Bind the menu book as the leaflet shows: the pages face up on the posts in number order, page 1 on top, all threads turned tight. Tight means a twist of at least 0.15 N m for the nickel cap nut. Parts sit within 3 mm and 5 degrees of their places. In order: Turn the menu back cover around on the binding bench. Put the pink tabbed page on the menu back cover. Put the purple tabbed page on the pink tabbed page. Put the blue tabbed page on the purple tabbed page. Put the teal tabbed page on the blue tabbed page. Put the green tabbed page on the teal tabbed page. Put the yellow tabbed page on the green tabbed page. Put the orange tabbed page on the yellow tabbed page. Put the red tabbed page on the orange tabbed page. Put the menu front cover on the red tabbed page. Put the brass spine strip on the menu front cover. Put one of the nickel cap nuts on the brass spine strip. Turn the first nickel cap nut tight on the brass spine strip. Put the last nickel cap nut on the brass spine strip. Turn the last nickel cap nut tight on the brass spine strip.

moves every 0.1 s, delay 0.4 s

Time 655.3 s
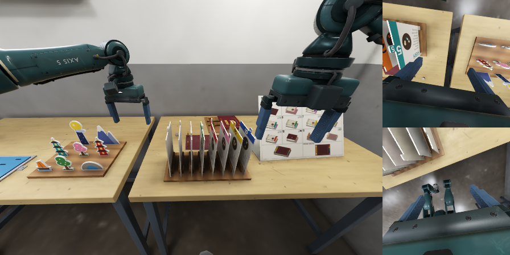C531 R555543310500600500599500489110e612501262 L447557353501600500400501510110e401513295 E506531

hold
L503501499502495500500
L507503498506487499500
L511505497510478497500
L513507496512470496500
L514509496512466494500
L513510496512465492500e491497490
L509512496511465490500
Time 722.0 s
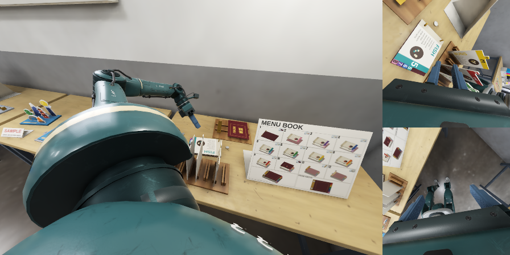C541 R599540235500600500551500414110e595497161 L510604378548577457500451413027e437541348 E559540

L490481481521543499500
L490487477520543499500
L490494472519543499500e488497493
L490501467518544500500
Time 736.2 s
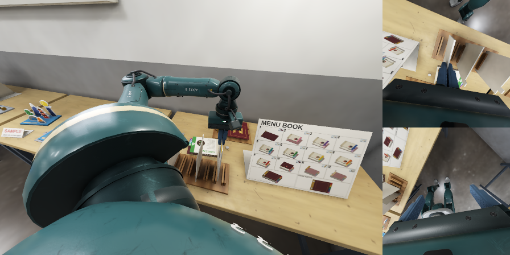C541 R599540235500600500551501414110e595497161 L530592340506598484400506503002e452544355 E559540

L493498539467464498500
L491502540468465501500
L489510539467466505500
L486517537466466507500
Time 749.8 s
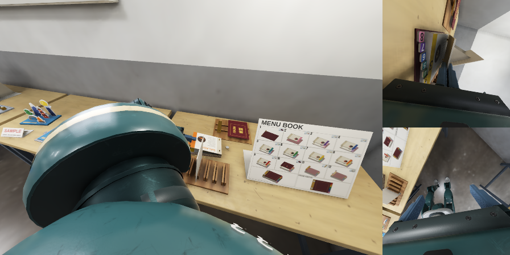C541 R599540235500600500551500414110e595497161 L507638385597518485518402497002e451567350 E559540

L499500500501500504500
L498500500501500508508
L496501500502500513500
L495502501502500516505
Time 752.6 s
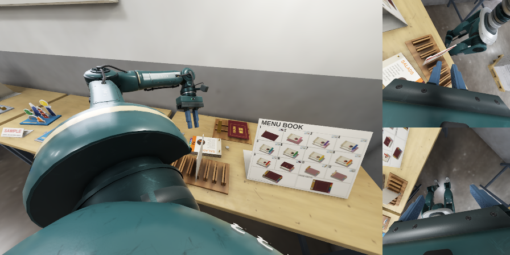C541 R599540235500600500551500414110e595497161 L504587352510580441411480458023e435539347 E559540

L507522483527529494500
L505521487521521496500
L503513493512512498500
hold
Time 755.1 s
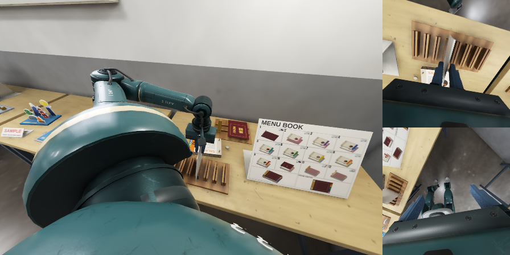C541 R599540235500600500551500414110e595497161 L510610341500600500403500526014e437540348 E559540

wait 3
L500491500
L500481502
L502474508
L504473516
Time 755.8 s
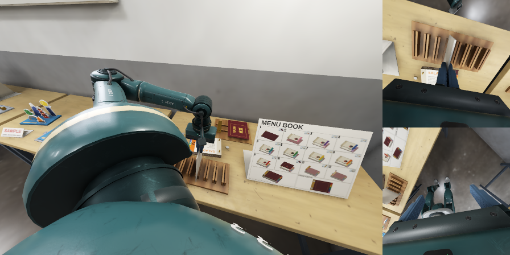C541 R599540235500600500551500414110e595497161 L510610341500600500403500526002e437540348 E559540

L508479531
L512486544
L515491551
L515493552500499500500
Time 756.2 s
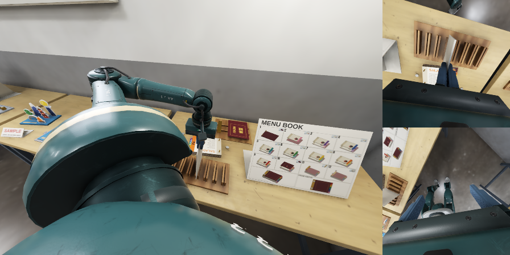C541 R599540235500600500551500414110e595497161 L510602343500600500403500526002e436539348 E559540

L513494549498496500500
L510495542494491499500
L505495528488481498500
L500496515481471498500
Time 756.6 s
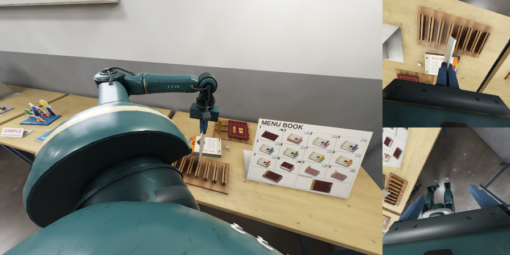C541 R599540235500600500551500414110e595497161 L515596361500600499403500526002e443543351 E559540

L497497507476465498500
L496500503473463498500
L497502501471462499500
L497505501469461500500
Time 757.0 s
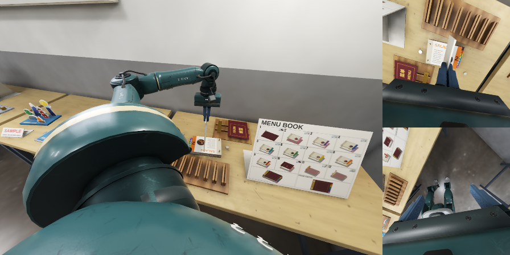C541 R599540235500600500551500414110e595497161 L518594376503599485400504505002e449546354 E559540

L498508502468461501500
L498510502467462501500
L498513502466463502500
L498516502465464503500
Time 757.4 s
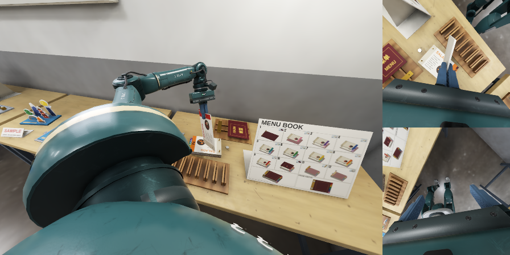C541 R599540235500600500551501414110e595497161 L517594378523585453413497451002e449547353 E559540

L497519503465465503500
L496522505465465504500
L494525506465466504500
L493528506465467504500
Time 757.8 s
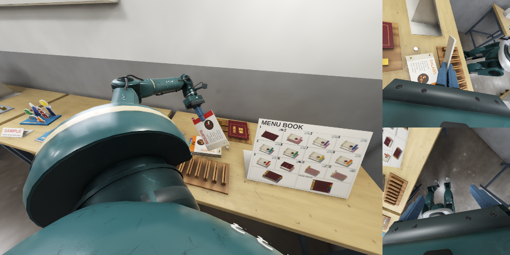C541 R599540235500600500551501414110e595497161 L516599379553558439452462421002e446549352 E559540

L490534507464467504500
L488539508464468504500
L487541508468471504500e502517498
L489539507475477503500e505518498
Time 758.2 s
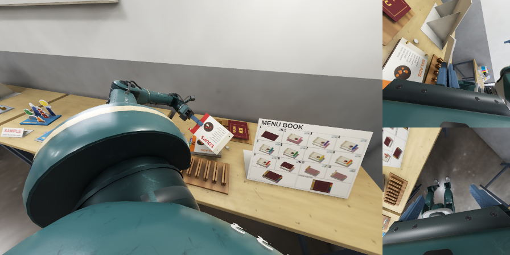C541 R599540235500600500551501414110e595497161 L514609381580532450493422438002e443552351 E559540

L494529505485485501500
L497519502493493501500
L499509501
hold
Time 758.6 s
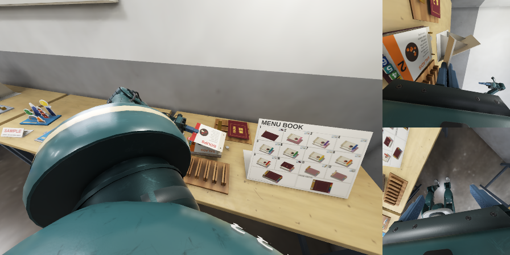C541 R599540235500600500551501414110e595497161 L509625384596519478516402485002e444559349 E559540

hold
L500499500500500499500
hold
hold
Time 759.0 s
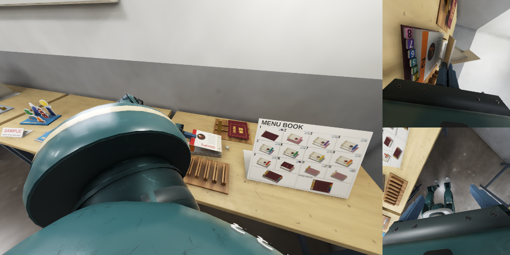C541 R599540235500600500551500414110e595497161 L507632385597518486518402497002e445563349 E559540

L502501500
L502503499
L502504499
L502504500
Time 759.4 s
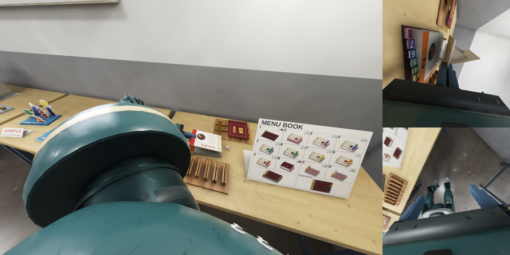C541 R599540235500600500551500414110e595497161 L507632385597518486517402497002e445563349 E559540

L501504500
L501504500
L500506500
L500507500499500500500
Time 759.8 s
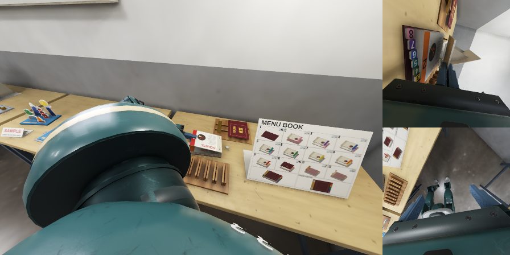C541 R599540235500600500551500414110e595497161 L508633385597518486517402497002e446564349 E559540

L500506500
L500505500
hold
hold
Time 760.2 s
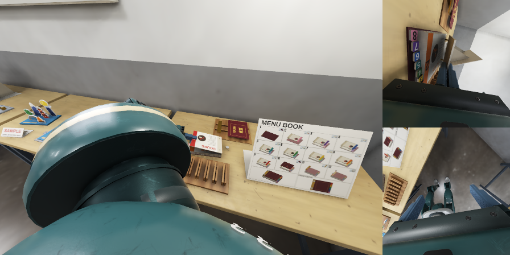C541 R599540235500600500551500414110e595497161 L508636385597518486517402497002e447567348 E559540

hold
L501500500
hold
hold
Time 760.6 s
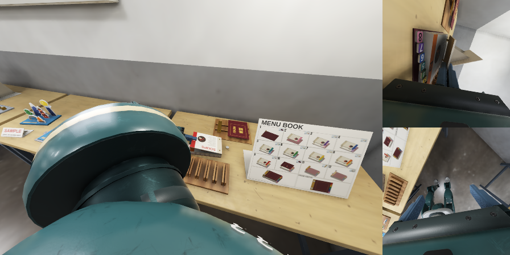C541 R599540235500600500551500414110e595497161 L508637385598517486517401498002e448569348 E559540

L501500500500500500510
L500500500500500501513
L499500500501500505500
L498501500502500508506
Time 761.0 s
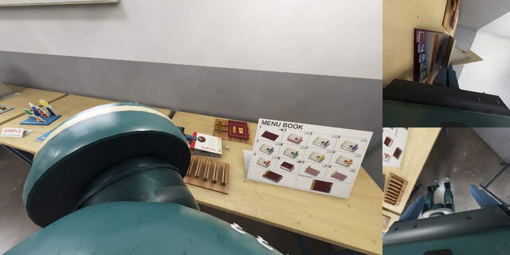C541 R599540235500600500551500414110e595497161 L508637385597518485517402498002e448568348 E559540

L496501501502500513500
L495501501502500517505
L494501501503500519500
L494502500503500518503
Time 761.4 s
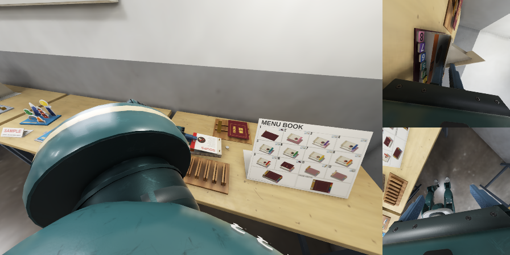C541 R599540235500600500551500414110e595497161 L508638385596524486523403496021e446565349 E559540

L491502502502500516500
L487501502502500512500
L482498503501500507500
L481493502500501503506
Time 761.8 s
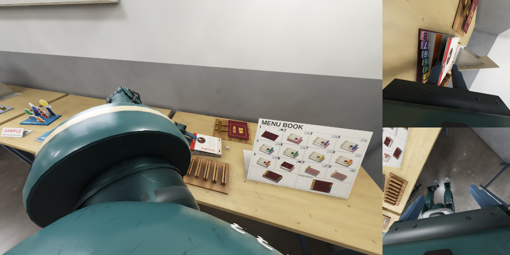C541 R599540235500600500551500414110e595497161 L506638385587548487547412493029e442553350 E559540

L490485499499501497500
L503478494498500491514
L521472487498498483500
L537469482498496476521
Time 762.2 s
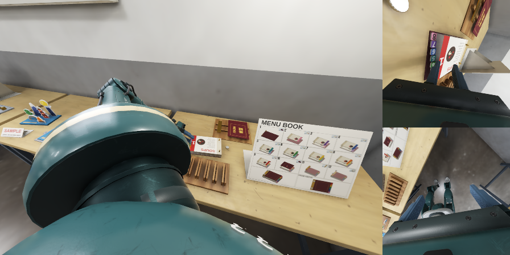C541 R599540235500600500551500414110e595497161 L499637386580558488558419491035e439547349 E559540

L546470482501493472500
L548472485503488472522
L547474489506484475500
L545476493508481478516
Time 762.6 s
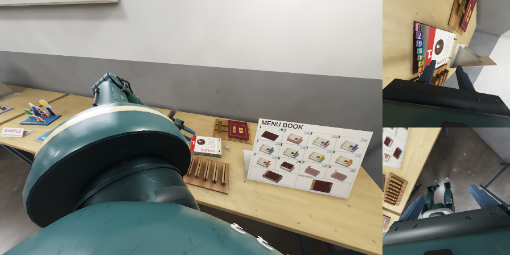C541 R599540235500600500551500414110e595497161 L507626381592538489538408495058e437545348 E559540

L538482496508482483500
L528488498506485489500
L515493500504491494500
hold
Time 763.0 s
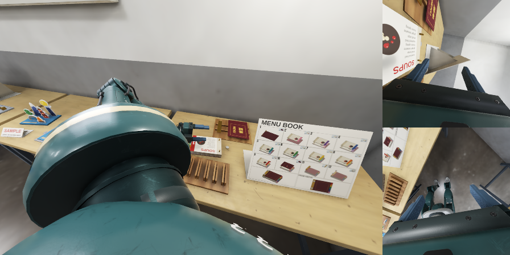C541 R599540235500600500551500414110e595497161 L527615376599502511503400491089e440550349 E559540

L500499500
hold
hold
B504505501
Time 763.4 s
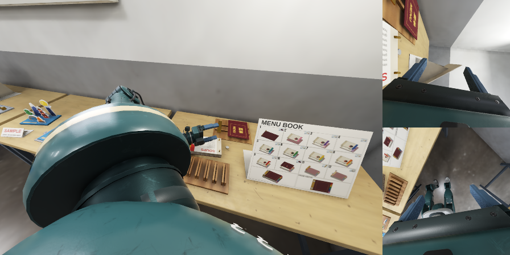C541 R599540235500600500551500414110e595497161 L535612375596490525494401484090e442555350 E559540

B512514503
B519522505
B522526505
B521525505
B517520504
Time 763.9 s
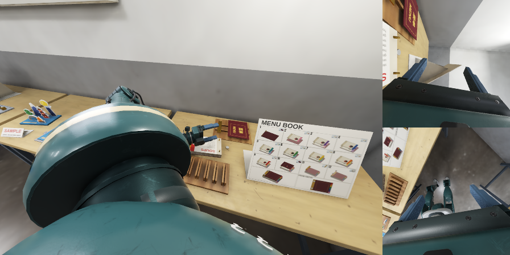C540 R599540235500600501551501414110e595497163 L535611376596490525494402484090e443555352 E559540

B510512503
hold
hold
hold
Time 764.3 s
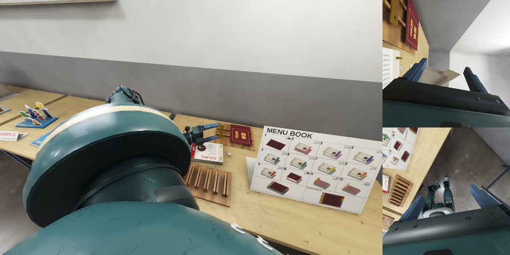C541 R599540235500600500551500414110e595497162 L535612375596490525494401484090e442555350 E559540

hold
hold
hold
hold
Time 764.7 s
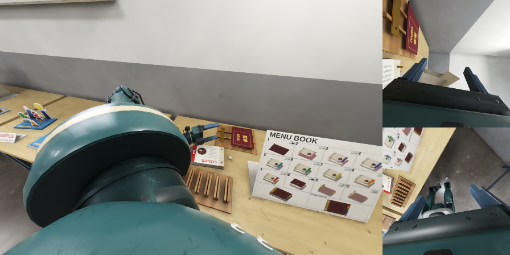C540 R599540235500600500551500414110e595497161 L535611376596490524494401484090e443555350 E559540

L517497499501490497512
L536494499502479494520
L553496497499471495500
L561501495494468499500
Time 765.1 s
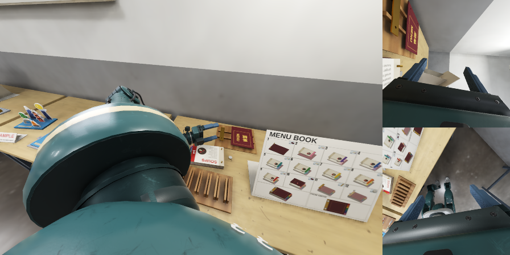C541 R599540235500600500551500414110e595497161 L535612375596490525494401484090e442555350 E559540

L562511491486471506500
L557520489481476510500e554541491
L546526490481484510500
L534528495484491508500
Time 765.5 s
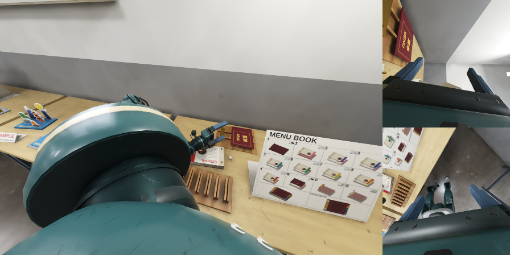C541 R599540235500600500551500414110e595497161 L551610375583484554493402482110e454571349 E559540

L518526501491496505500
L507520503
L501512503499500500500
hold
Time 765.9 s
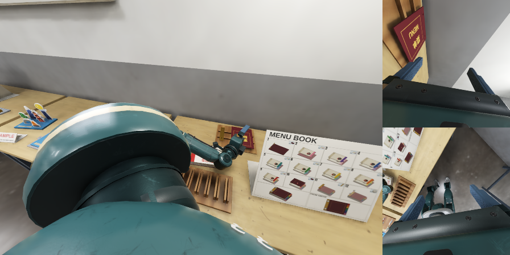C541 R599540235500600500551500414110e594497161 L572619372563510577507400507110e473585345 E559540

hold
hold
hold
L501504504
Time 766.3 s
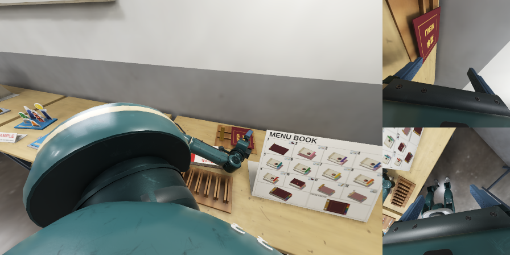C541 R599540235500600500551500414110e595497161 L576626373561515578509401512110e476587343 E559540

L502509508
L502513511
L502514511
L501512509501500501500
L501509505
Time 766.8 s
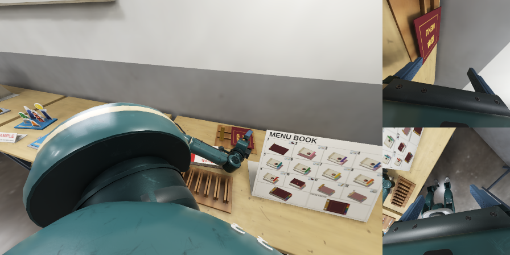C541 R599540235500600500551500414110e595497161 L576627374561515578509401512110e477588343 E559540

L500506502
L500505500
hold
hold
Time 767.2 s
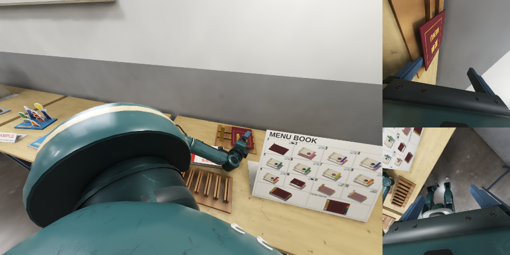C541 R599540235500600500551500414110e595497161 L577633378561515578510401511110e478589342 E559540

hold
hold
hold
L500501500
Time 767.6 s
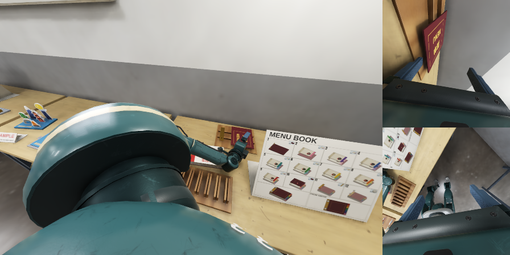C541 R599540235500600500551500414110e595497161 L577634378561515578510401511110e479590341 E559540

L500500500
L500499500
L500499501
L501499504
L502499507
L502500508
L502500508500499500500
L502500507
L502500504500500500491
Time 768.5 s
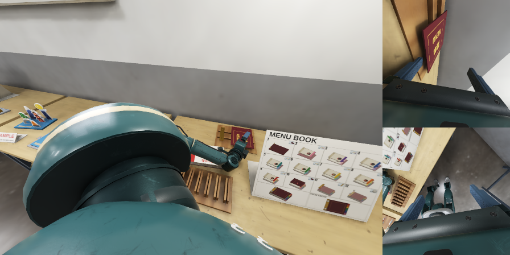C541 R599540235500600500551500414110e595497161 L577634379561515578510401511110e479589342 E559540

L501500502499500500500
L500501500498500500477
L499501500498500500500
L499502500497500500480
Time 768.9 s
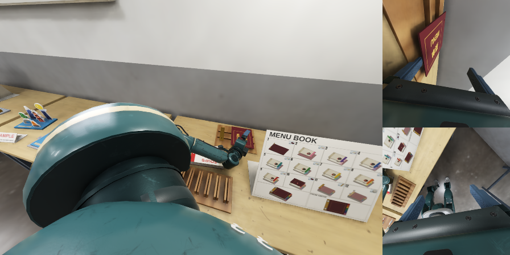C541 R599540235500600500551500414110e595497161 L578634382560515579510401512110e480589342 E559540

L499502501497500500500
L499502500497500500480
L499502500497500500500
L499502500497500500481
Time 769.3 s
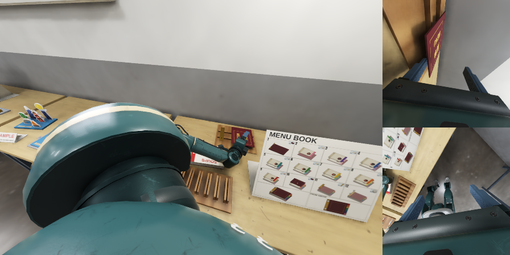C541 R599540235500600500551500414110e595497161 L578634383560517578510402514083e480589342 E559540

L500501501497500499500
L500501500497499499481
L499502500497499500500
L499502500497500500480
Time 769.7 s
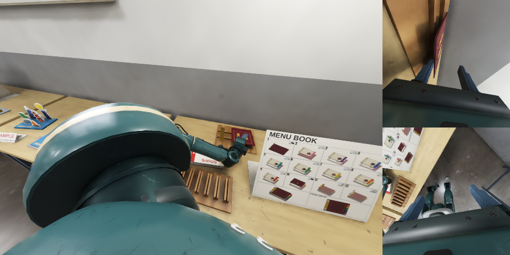C541 R599540235500600500551500414110e595497161 L577635383560521577510402519054e479588342 E559540

L499501500497500500500
L500501500497500500485
L500501500497500500500
L500502500497500500493
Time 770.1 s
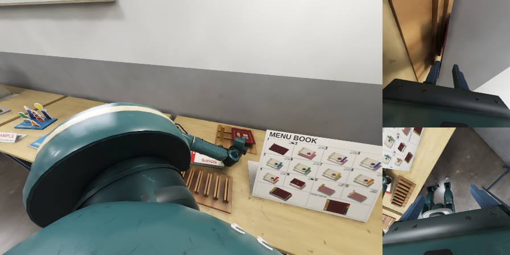C541 R599540235500600500551500414110e595497161 L577636383559524577509403523026e478588343 E559540

L500501500498500500500
hold
hold
hold
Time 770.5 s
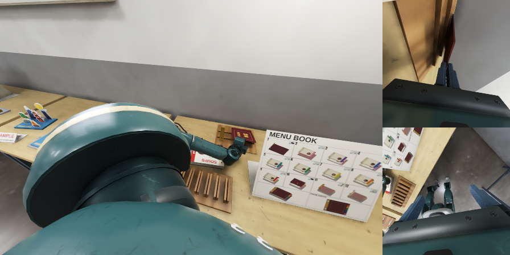C541 R599540235500600500551500414110e595497161 L577636383560527576509404528003e478588343 E559540

hold
L499493499
L498485497
L498476496500500499500
L496473495500502499500
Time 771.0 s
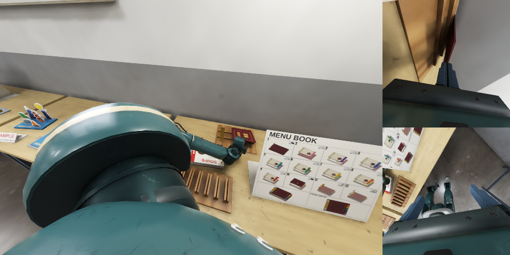C541 R599540235500600500551500414110e595497161 L577636383560528575509405529002e478587343 E559540

L486476496501508498500
L474483495502515496500
L463491495503521494500
L458496494503524494500
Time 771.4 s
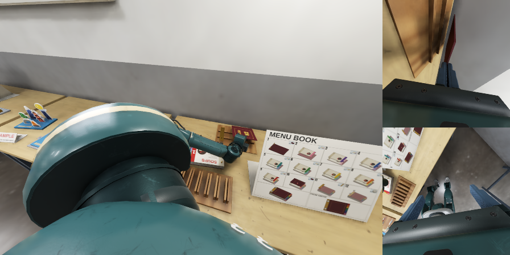C541 R599540235500600500551500414110e595497161 L576628381560528575509405529002e474584346 E559540

L460500494502524495500
L464502494501522497500
L467503495501519498500
L467502495501519498500
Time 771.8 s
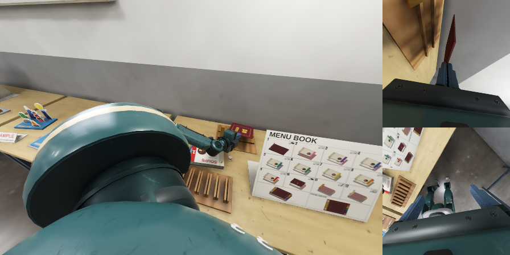C541 R599540235500600500551500414110e595497161 L562622379581521556509403523002e455572349 E559540

L465501495501520498500
L461502493501523498500
L455503491502527498500
L448503489502530498500
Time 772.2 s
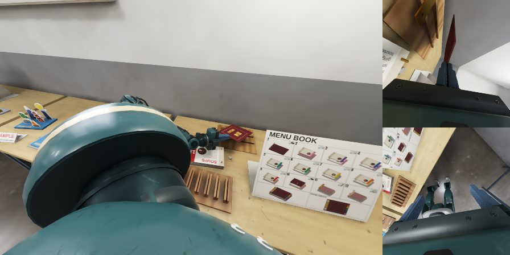C541 R599540235500600500551501414110e595497161 L548623376594517529512402518002e445561349 E559540

L443504488502533499500
L440506488503534499500
L446508489503530499500
L457509491503524499500
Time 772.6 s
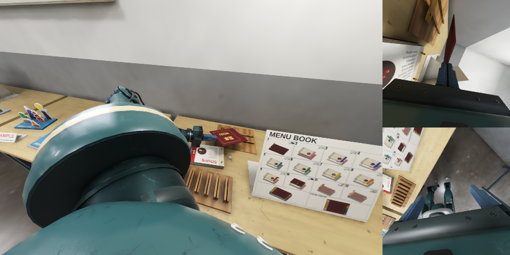C541 R599540235500600500551501414110e595497161 L528624373599515492516402510002e442555349 E559540

L474509494502516499500
L489509496501508499500
L498506498
hold
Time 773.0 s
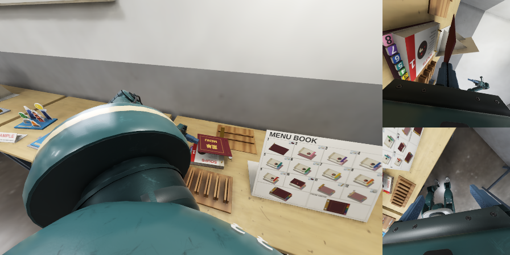C541 R599540235500600500551500414110e595497161 L505627369586516452518402499002e444561349 E559540

L500500500
hold
hold
L501501500500500499500
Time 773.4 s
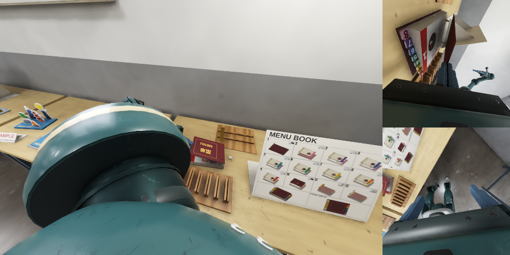C541 R599540235500600500551500414110e595497161 L502630368583517447518402497002e446565349 E559540

L501503500
L501505500501500499500
L501506500501500499500
L500506500
L500506500
